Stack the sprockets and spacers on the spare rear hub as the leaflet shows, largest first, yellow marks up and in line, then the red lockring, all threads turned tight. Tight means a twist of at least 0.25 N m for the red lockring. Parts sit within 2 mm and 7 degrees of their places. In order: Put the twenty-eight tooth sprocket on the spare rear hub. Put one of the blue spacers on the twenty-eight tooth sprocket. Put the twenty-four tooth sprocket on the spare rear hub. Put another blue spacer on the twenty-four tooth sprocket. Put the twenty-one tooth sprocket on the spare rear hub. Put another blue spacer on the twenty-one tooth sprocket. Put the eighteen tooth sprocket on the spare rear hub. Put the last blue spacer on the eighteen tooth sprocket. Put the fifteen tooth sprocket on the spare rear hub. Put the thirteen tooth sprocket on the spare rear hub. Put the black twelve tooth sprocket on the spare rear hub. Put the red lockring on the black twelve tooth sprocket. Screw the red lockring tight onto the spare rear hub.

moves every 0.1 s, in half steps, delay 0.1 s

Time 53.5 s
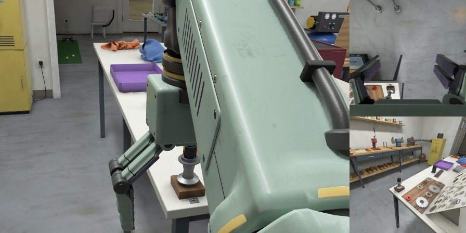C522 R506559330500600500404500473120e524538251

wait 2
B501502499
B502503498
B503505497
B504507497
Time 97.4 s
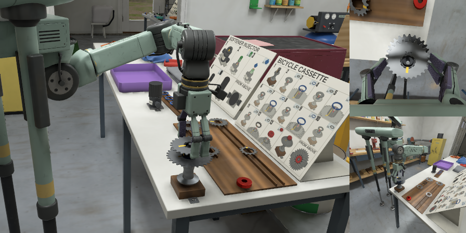C522 R515597446500600500536500407099e494545533

R503500500
R503502500
hold
hold
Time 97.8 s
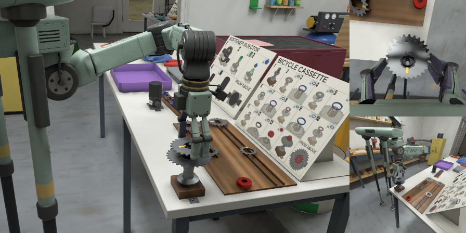C522 R515597446500600500536501407099e495546533

R501502502
hold
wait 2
R502502499498500501500
R500506500497500505500
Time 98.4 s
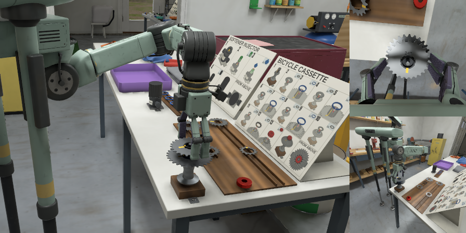C522 R515597446500600500536501407099e495546534

R500512500
R500516500
R500518500
R500518500
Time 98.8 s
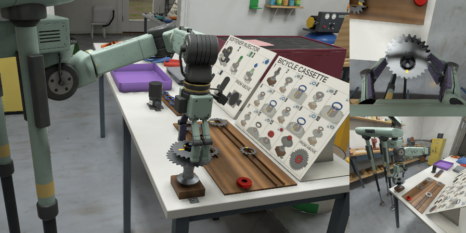C522 R515599446497600499536500407099e495548534

R500514500
R500508500500500500510
R500504500500500500508e498496501
hold
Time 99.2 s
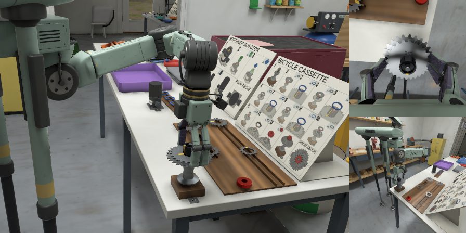C522 R515602446497600499536500407099e495550534

hold
hold
hold
R500488500
R500474500500498500460
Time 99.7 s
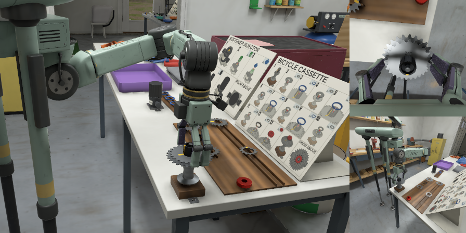C522 R515603446497600499536500407107e495549534

R501452504500492500460
R501436513500486500460e484464506
R498438537500480500460e471462525
R496450562500474500461
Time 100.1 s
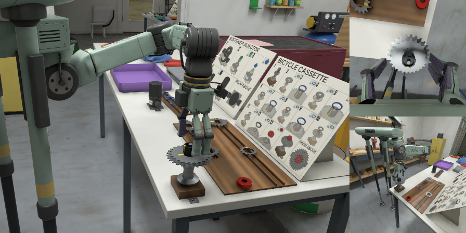C522 R515594447497600499541500409094e493545535

R497468588500470500500
R496486605500470500500
R495498610503470500500e431506582
R495506610503470500500e425506576
